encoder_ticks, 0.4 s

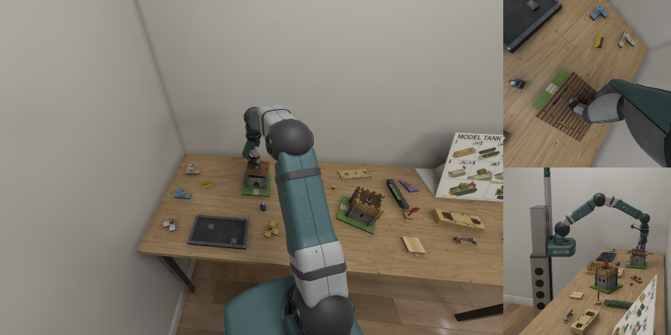R joints 1 45 72 59 -66, 644 -36 925, -22 -54 -81, 38 72 -58, 0, tips 51 52 112, 20 43 117, 6 43 74. Torso joints 598. Base. Camera 20 154 1552, 68 -17 -71, -24 -97 0
2061,2565,2869,2723,1303,0,51,52,112,20,43,117,6,43,74,598,0,0,2048

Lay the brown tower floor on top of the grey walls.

2059,2571,2870,2714,1304,0,47,52,113,20,41,115,6,43,74,598,0,0,2048
